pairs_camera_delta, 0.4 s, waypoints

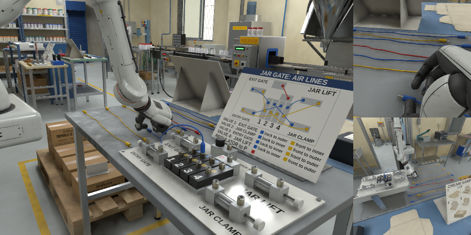R -108 43 1126, -28 63 72, 88 -12 45, 11, tips 24 43 154, 25 90 156, 9 61 105, -14 57 94, -30 55 84. Base. Camera 390, 2 -96 -29

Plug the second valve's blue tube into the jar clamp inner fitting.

position x=-4 y=+16 z=+11 rotation rx=+0.1 ry=+0.2 rz=+0.0 grip=-1 index index_x=+0 index_y=+0 index_z=+0 middle middle_x=+0 middle_y=+0 middle_z=+0 ring ring_x=+0 ring_y=+0 ring_z=-1 little little_x=+0 little_y=+0 little_z=+0 | base forward=+0 left=+0 turn_left=+0.0
